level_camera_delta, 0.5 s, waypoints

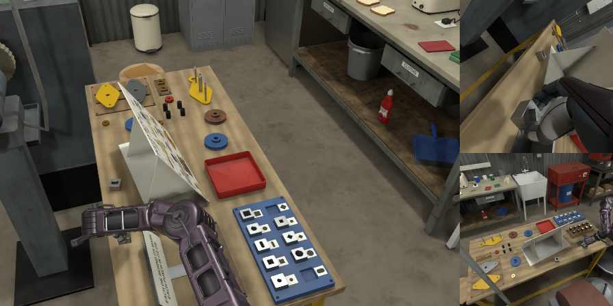R -293 953 768, 30 95 8, -22 -1 97, 31, tips 13 18 104, 20 61 105, 6 61 105, -8 33 51, -18 33 46. Base. Camera 1843, 0 65 76, 100 -1 0

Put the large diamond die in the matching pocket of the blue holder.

R583443526501498502485t502523493i499487497m499488496r500500498l500501498 B500500500
